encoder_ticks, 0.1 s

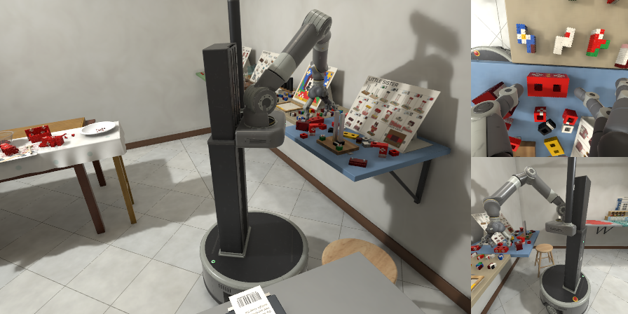R joints -31 42 40 100 -50 59 39, 333 488 835, 0 0 -100, 85 53 0, 100, tips 0 -63 177, 30 121 160, 0 60 178, -30 121 160. Torso joints 685. Base. Camera 209 -1232 1427, -19 87 -45, 98 18 -7
1694,2526,2501,3191,1481,2715,2488,100,0,-63,177,30,121,160,0,60,178,-30,121,160,685,0,0,2048

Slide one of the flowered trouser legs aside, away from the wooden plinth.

1735,2518,2525,3168,1475,2751,2375,99,0,-62,176,30,123,158,0,59,178,-30,124,157,685,0,0,2048
